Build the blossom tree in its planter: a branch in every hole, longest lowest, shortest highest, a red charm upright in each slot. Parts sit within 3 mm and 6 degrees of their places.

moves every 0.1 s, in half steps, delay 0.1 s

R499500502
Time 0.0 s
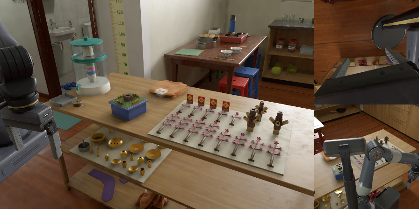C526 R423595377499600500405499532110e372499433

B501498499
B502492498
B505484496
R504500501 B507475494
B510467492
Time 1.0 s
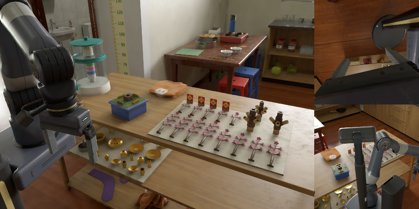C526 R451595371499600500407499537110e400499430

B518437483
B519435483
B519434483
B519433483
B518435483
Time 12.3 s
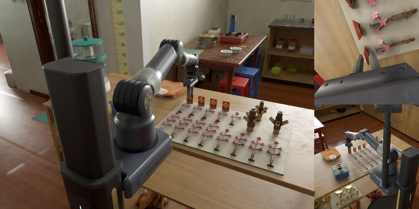C526 R549659593500600500450500414022e516568521

hold
hold
hold
hold
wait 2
R499484497
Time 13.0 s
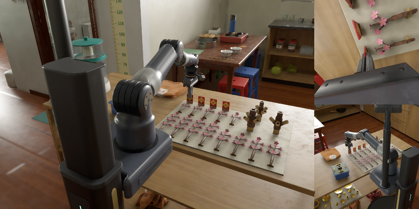C526 R548659592500600500450500414003e516568521

R499468497
R499452497
R497446498
R479448495500506500500
R454454490500512500500
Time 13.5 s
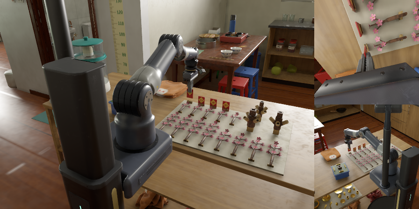C526 R548649592500600500449500414003e515562520

R421454484500524500500
R397454480499538502500
R387454478499550502500
R385454476499560502500
R385452476499568502500
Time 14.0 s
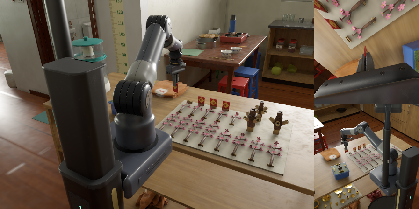C526 R523637588501600500423501436003e503542516

R384452478501574503500
R384452478501578503500
R384456478499578502500
R381464476499576502500
R378474476499574502500
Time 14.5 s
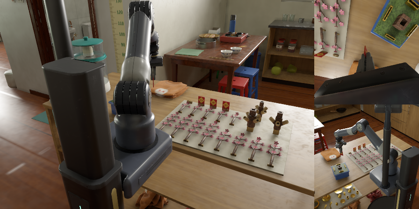C526 R494626583501600500400501495003e486527508

R381490476501570503500
R378504476501566503500
R387522478499556502500
R403532482500542500500
R431532487500528500500
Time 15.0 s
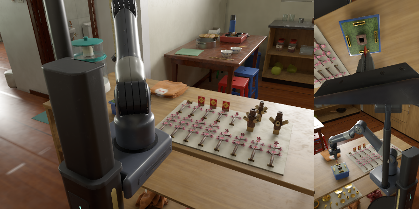C526 R458626577501600500419501558003e470523505

R458524490501516503500
R482510495501508503500
hold
R501498498
hold
R500500500
R495508504
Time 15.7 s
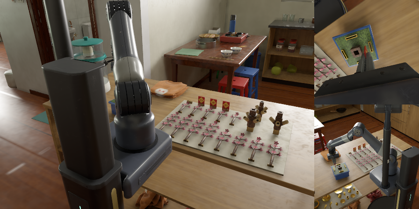C526 R449630576500600500426500567003e465526506

R490516510
R488518514499500497500
R488518511
R492514504
R500510500
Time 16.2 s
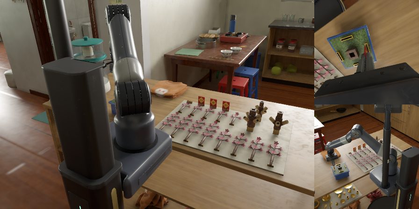C526 R447635579502600499426502567003e462530509

R501508498
R501508498
R499508497
R501508498
R503506499
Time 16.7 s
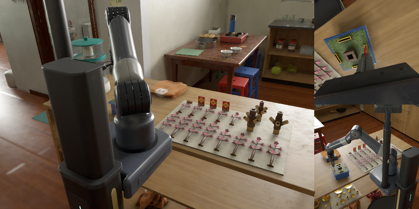C526 R446637579501600499426501567003e462532510

R503502499
hold
hold
R503504499
R503510499
R503512499
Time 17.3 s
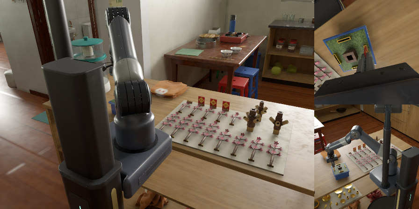C526 R446639579501600499426501567003e462532511

R503510499
hold
hold
R501498498500500500500
hold
hold
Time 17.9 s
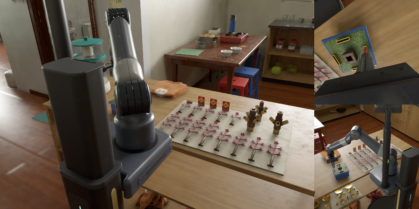C526 R446640579501600499426501567003e462533511

hold
R501500498500500500519
hold
hold
hold
hold
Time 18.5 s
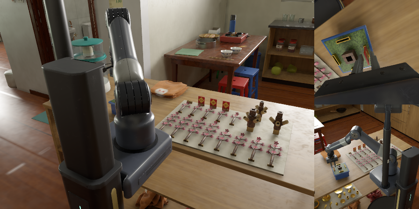C526 R446640579501600499426502567022e462533511

hold
hold
hold
hold
R501482498
R503464499
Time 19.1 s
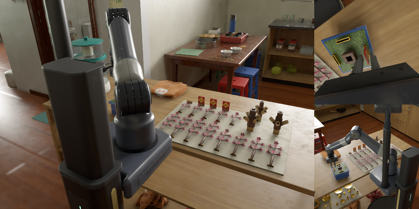C526 R446640579501600499426502567022e462533511

R506452499
R514448497500502500500
R546454500501508498500
R583466504500514500500
R609478505500524500500
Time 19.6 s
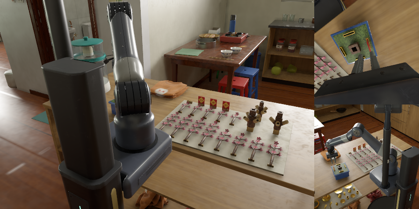C526 R453628579502600499428502570022e465527507

R619486504500532500500
R620500505500538500500
R623512505500544500500
R620520505500546500500
R620524505502548501500
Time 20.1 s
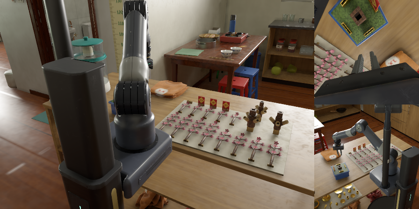C526 R486628581501600499457501590022e481526508

R618526506503550499500
R620528505501550498500
R620530505501550498500
R619530504500548500500
R620530505500546500500
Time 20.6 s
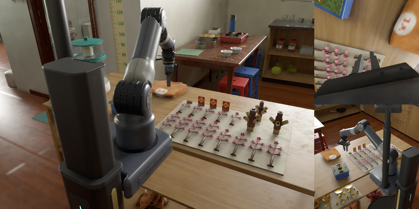C526 R519636583500600499503501600022e497534512

R619530504501542498500
R618530506501540498500
R618528506501536498500
R609528505503530499500
R597524504503524499500
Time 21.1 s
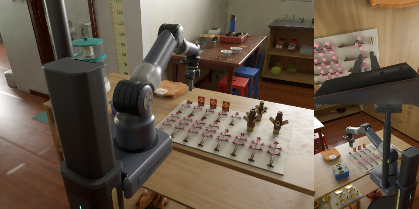C526 R552645585500600499541501591022e515551515

R572518501501516498500
R548512501500508500500
R522504500500504500500
hold
hold
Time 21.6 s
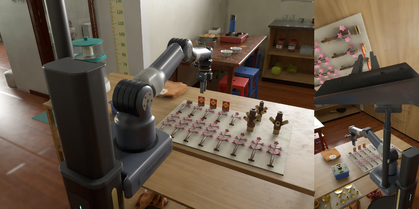C526 R566649586500600500551500586022e525566516

hold
R494514491
R490530483
R491534484
R496532492501500498500
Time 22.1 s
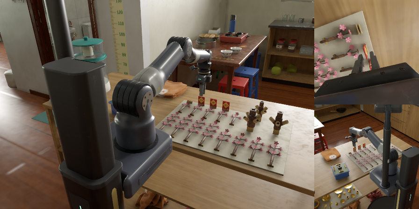C526 R565653584500600500551500586022e524564516

R498530496
R499526497
R499516497
hold
hold
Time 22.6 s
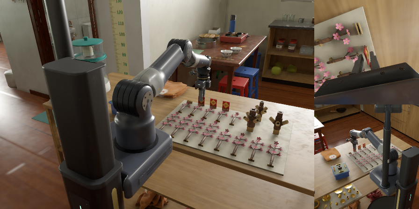C526 R565660583501600500551500586022e524567516

R501496498500500500478
R501498498
hold
hold
hold
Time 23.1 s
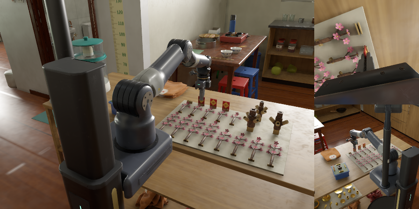C526 R565660583500600500551500586004e524567516

hold
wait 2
R499484497
R501468498
R501456498
R497448498
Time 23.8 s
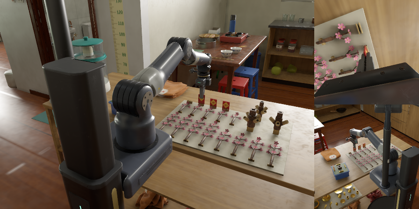C526 R565655583501600500551500586003e524565516

R481448496
R457454495
R424458494500502500500
R399458491500504500500
R385460491499506502500
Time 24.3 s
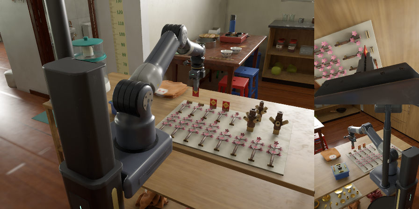C526 R552643582501600500552499586003e518551514

R383464490499508502500
R383466490499508502500
R380464490500508500500
R379466489500510500500
R381470489501510503500
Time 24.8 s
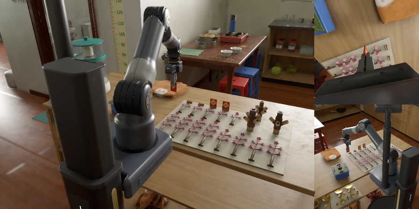C526 R520633580501600500558499582003e501533510

R383474490501508503500
R379476489499508502500
R377484488499508502500
R380494490501508503500
R385502491502506501500
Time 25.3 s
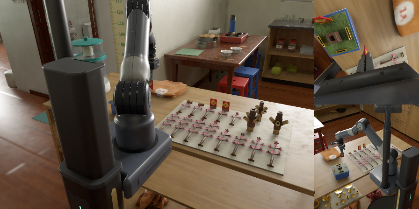C526 R486628578500600500564500576003e484524506

R400508489500504500500
R425510492
R455510495
R478504497501502503500
hold
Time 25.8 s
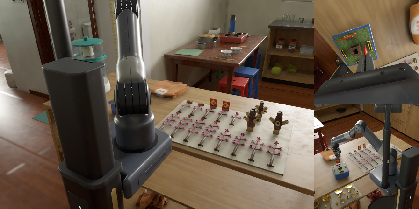C526 R465630577500600500567500575003e472525506

hold
hold
R507508505
R513516509501498498500
R516520511
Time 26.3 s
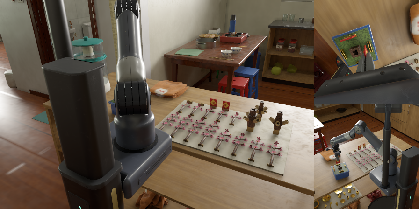C526 R466632578500600500567500574003e472525507

R515518510
R510514507
R502510501
R499510497
R499508497
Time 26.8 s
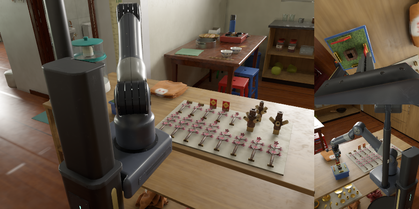C526 R468636580500600500566500575003e473529510

R501508498
R501508498
hold
hold
hold
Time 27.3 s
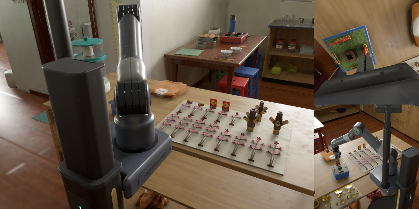C526 R468638580500600500566500575003e473530511

R501504498
R501510498
R501512498
R501508498
R501504498
hold
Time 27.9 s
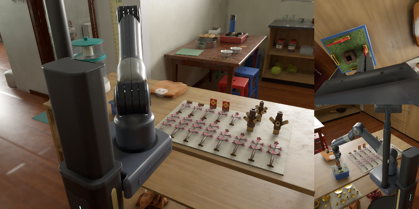C526 R468640580500600500566500575003e473531512

hold
R501498498
hold
hold
hold
R501498498500500500519
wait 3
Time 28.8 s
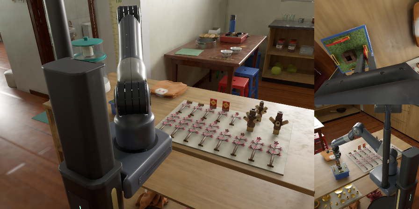C526 R468640580500600500566500575016e473531512

hold
hold
R501480498
R501460498
R507448497
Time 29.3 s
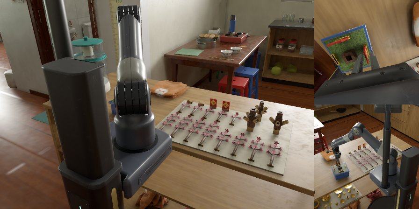C526 R468639580500600500566500575022e473530511

R519446496
R557452495500498500500
R593464496
R617480496500496500500
R624494493500494500500
